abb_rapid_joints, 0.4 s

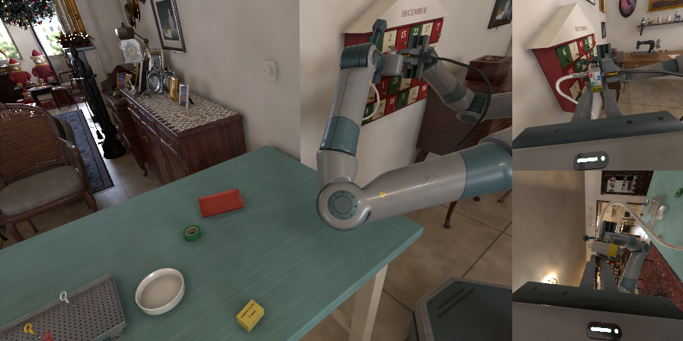R joints 65 9 -45 103 -54 45 -128, 482 202 422, -37 91 20, -11 17 -98, 11. L joints 51 62 -9 126 -65 63 -6, 508 224 385, 36 -89 -26, -92 -39 4, 24. Torso joints 599. Camera -71 964 580, 78 -35 -51, -46 -88 -9
T_ROB_R: MoveAbsJ [65.2,8.9,-44.6,102.5,-54.0,44.7,-128.4], vmax, fine, tool0;
T_ROB_R: g_MoveTo 10.8;
T_ROB_L: MoveAbsJ [51.2,61.6,-8.6,126.0,-65.2,63.2,-6.4], vmax, fine, tool0;
T_ROB_L: g_MoveTo 23.8;
Set_torso [599.4];

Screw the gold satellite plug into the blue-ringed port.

T_ROB_R: MoveAbsJ [57.0,5.1,-40.9,103.6,-52.4,41.7,-134.5], vmax, fine, tool0;
T_ROB_R: g_MoveTo 21.6;
T_ROB_L: MoveAbsJ [45.6,60.8,-4.9,127.0,-65.0,58.7,-8.5], vmax, fine, tool0;
T_ROB_L: g_MoveTo 0.9;
